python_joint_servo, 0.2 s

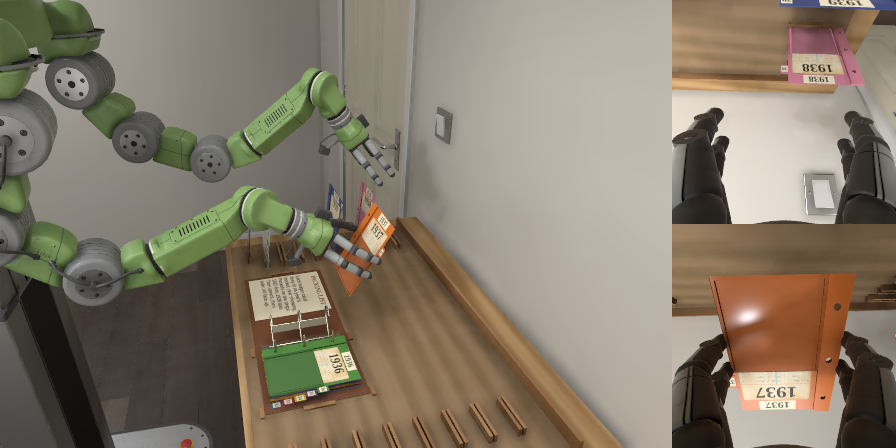R joints -12 -26 61 74 7 -59 -64, 645 -112 184, 85 5 -52, -6 100 1, 121, tips 19 -69 147, 18 68 148, -18 69 148, -18 -69 148. L joints -7 37 21 70 136 116 59, 744 145 273, 56 4 -83, -6 100 0, 126, tips 18 76 146, 18 -76 146, -18 -75 146, -18 75 146. Torso joints 789. Base. Camera 427 -989 719, 16 87 -46, 98 -19 -1
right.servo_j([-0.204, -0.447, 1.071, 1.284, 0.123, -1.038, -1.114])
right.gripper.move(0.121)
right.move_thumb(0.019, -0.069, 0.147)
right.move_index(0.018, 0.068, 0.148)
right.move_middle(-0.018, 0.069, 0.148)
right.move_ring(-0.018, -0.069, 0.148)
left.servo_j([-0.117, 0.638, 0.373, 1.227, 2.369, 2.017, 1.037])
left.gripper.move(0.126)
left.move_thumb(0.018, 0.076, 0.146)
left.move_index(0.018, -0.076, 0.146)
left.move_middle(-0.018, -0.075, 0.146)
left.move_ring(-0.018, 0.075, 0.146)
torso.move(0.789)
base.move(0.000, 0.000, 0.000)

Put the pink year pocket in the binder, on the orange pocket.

right.servo_j([-0.111, -0.448, 1.169, 1.237, 0.322, -1.296, -1.151])
right.gripper.move(0.106)
right.move_thumb(0.019, -0.062, 0.149)
right.move_index(0.018, 0.058, 0.150)
right.move_middle(-0.018, 0.060, 0.150)
right.move_ring(-0.018, -0.061, 0.150)
left.servo_j([-0.035, 0.619, 0.339, 1.226, 2.457, 1.941, 1.018])
left.move_index(0.018, -0.076, 0.145)
